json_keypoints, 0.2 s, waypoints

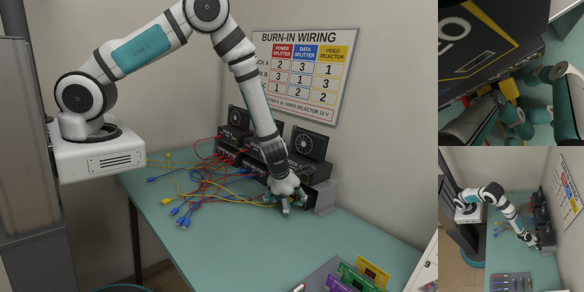R 618 -246 822, 51 3 -86, -86 -6 -51, 39, tips 0 28 100, 29 1 141, 16 22 108, -16 22 108, -23 -7 139. Base. Camera -43 -704 1305, 56 75 -36, 81 -58 6
{"arm": {"points": [556.1, -249.9, 924.4, 642.8, -244.2, 836.6, 592.6, -247.8, 806.4], "thumb": [0.0, 28.3, 100.0], "index": [29.4, 0.9, 140.6], "middle": [15.6, 22.0, 108.1], "ring": [-15.7, 21.8, 108.1], "little": [-23.3, -7.2, 139.0]}, "base": [0.0, 0.0, 0.000]}

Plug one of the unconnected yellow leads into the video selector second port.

{"arm": {"points": [553.5, -245.4, 923.0, 637.6, -245.2, 832.6, 586.7, -245.7, 804.1], "thumb": [0.0, 27.8, 99.8], "index": [29.3, 1.0, 140.7], "middle": [15.7, 22.1, 108.2], "ring": [-16.0, 21.6, 108.2], "little": [-26.6, 3.9, 142.0]}}
